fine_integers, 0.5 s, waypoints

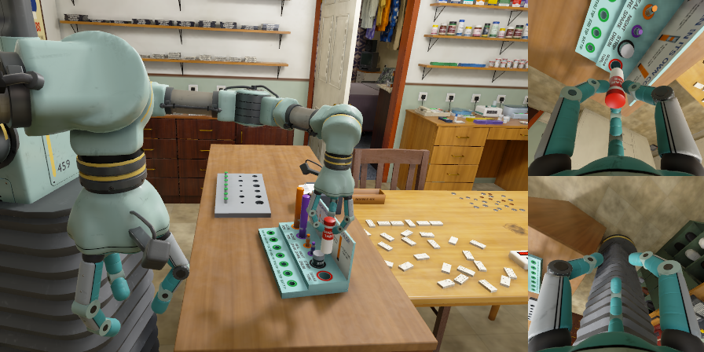R 391 -323 302, 1 1 -100, -95 -32 -1, 43, tips 0 -29 147, 26 15 147, -25 15 146. L 625 144 174, 0 0 -100, 13 99 0, 21, tips 0 18 146, 16 -9 146, -16 -10 145. Base. Camera 579 -617 592, -14 92 -37, 98 17 4
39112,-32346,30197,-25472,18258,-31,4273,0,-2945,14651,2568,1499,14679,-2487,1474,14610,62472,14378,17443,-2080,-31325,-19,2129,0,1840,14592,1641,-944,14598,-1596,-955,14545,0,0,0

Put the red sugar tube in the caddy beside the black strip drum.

39100,-32287,30219,-25484,18263,-47,4291,0,-2921,14654,2591,1523,14688,-2498,1489,14608,62840,13692,12016,-2075,-31382,-4,660,0,691,14045,211,8,13856,-255,-103,13844,0,-7,-2
